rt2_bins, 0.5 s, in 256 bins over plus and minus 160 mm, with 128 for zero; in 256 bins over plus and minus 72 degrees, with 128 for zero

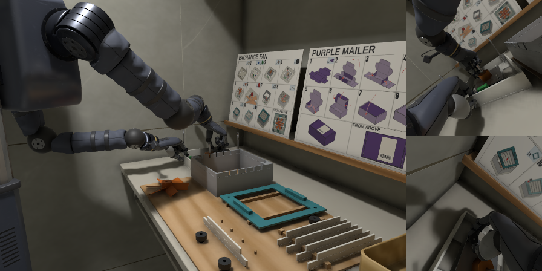R 660 -206 837, -7 6 -100, 80 -59 -9, 12, tips 2 35 122, 24 59 124, 7 65 125, -10 40 62, -21 39 56. L 523 -138 823, 47 -19 -86, -81 29 -50, 0, tips 13 -52 119, 16 -62 124, 7 -45 63, -10 -43 56, -22 -42 51. Base. Camera -428 -875 1189, 81 54 -22, 55 -83 -3

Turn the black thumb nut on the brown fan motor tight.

0 128 128 128 128 127 100 254 132 129 127 128 128 128 128 126 126 128 129 125 127 129 125 128 128 128 128 128 128 255 128 128 128 128 128 128 128 128 128 128 128 128 128 128 128 128 128 128
